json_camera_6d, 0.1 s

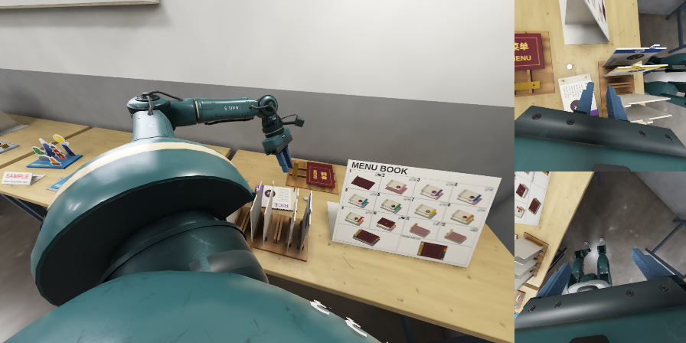R 390 150 47, 0 76 64, 52 55 -65, 110. L 104 -17 591, 39 86 34, -53 51 -68, 24. Base. Head 59 40. Camera 602, 0 -76 -64
{"right": {"position": [0.390, 0.150, 0.047], "rotation": [0.855, -0.334, 0.396, 0.518, 0.551, -0.654], "gripper": 0.110}, "left": {"position": [0.104, -0.017, 0.591], "rotation": [0.758, -0.086, -0.646, -0.526, 0.505, -0.684], "gripper": 0.024}, "base": [0.000, 0.000, 0.000], "head": [1.026, 0.700]}

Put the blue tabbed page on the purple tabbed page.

{"right": {"position": [0.390, 0.150, 0.046], "rotation": [0.855, -0.334, 0.396, 0.518, 0.552, -0.654], "gripper": 0.110}, "left": {"position": [0.114, -0.015, 0.551], "rotation": [0.574, 0.248, -0.780, -0.781, 0.453, -0.430], "gripper": 0.022}, "base": [0.000, 0.000, 0.000], "head": [1.024, 0.700]}
